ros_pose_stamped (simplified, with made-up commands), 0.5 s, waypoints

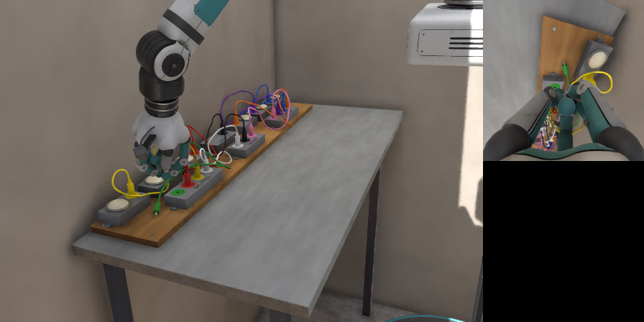R 591 400 109, 25 -13 -96, 73 -63 27, 19, tips 0 20 116, -3 5 131, -3 11 144, 15 -15 90, -11 1 144. Base. Camera 79 1074 473, 41 -83 -38, -91 -42 -5
pose: {position: {x: 0.5906, y: 0.4005, z: 0.1086}, orientation: {x: 0.899, y: 0.415, z: 0.085, w: 0.113}}
gripper: {position: 0.0188}
thumb: {thumb_x: 0.0000, thumb_y: 0.0197, thumb_z: 0.1156}
index: {index_x: -0.0032, index_y: 0.0046, index_z: 0.1306}
middle: {middle_x: -0.0028, middle_y: 0.0113, middle_z: 0.1442}
ring: {ring_x: 0.0145, ring_y: -0.0149, ring_z: 0.0899}
little: {little_x: -0.0106, little_y: 0.0009, little_z: 0.1442}
base: {forward: 0.0000, left: 0.0000, turn_left: 0.000}

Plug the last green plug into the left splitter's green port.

pose: {position: {x: 0.6001, y: 0.4011, z: 0.0913}, orientation: {x: 0.910, y: 0.395, z: 0.083, w: 0.096}}
gripper: {position: 0.0221}
thumb: {thumb_x: 0.0000, thumb_y: 0.0247, thumb_z: 0.1100}
index: {index_x: -0.0150, index_y: 0.0048, index_z: 0.1189}
middle: {middle_x: -0.0109, middle_y: 0.0016, middle_z: 0.1360}
ring: {ring_x: 0.0123, ring_y: -0.0166, ring_z: 0.0930}
little: {little_x: 0.0007, little_y: 0.0060, little_z: 0.1367}
